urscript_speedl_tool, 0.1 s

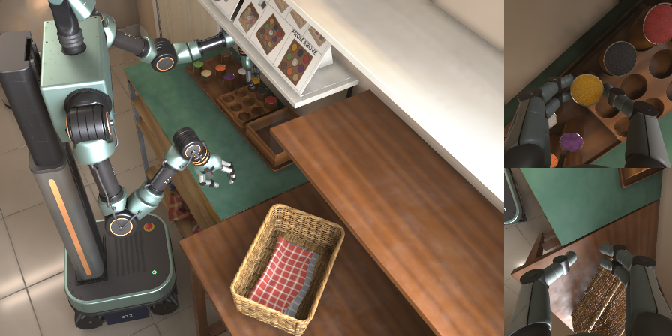R -58 1311 1073, 40 90 16, 88 -43 20, 33, tips 0 -26 145, 12 25 147, -12 25 146. L 47 1418 1692, 22 97 -4, -20 0 -98, 38, tips 0 28 145, 12 -28 147, -12 -28 146. Base. Camera 1484, 2 76 65, 100 -3 0

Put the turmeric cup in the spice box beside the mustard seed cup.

speedl(in_tool([0.000, 0.000, 0.000, 0.00, 0.00, 0.00]), a=5) # right
rq_move(187) # right
set_thumb([0.000, 0.000, 0.000]) # right
set_index([0.000, 0.000, 0.000]) # right
set_middle([0.000, 0.000, 0.000]) # right
speedl(in_tool([-0.003, 0.002, 0.021, 0.00, 0.00, 0.00]), a=5) # left
rq_move(207) # left
set_thumb([0.000, 0.000, 0.000]) # left
set_index([0.000, 0.000, 0.000]) # left
set_middle([0.000, 0.000, 0.000]) # left
set_base([0.000, 0.000, 0.00])
